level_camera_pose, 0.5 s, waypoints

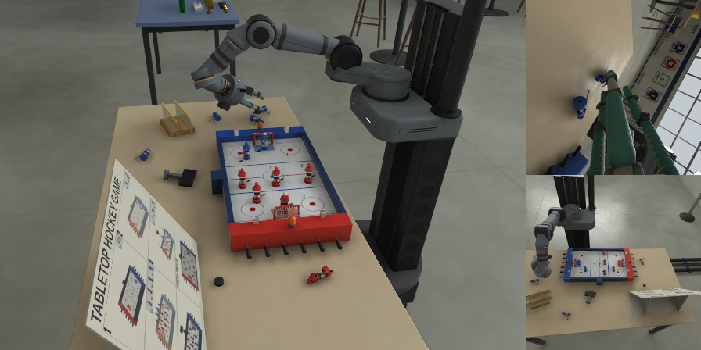R -9 694 1543, 60 56 57, -39 -42 82, 40. Base. Camera 739, 1 55 83, 100 -1 0
R498674636560556557461458582040 B500500500

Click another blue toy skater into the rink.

R500678638559556558460458581023
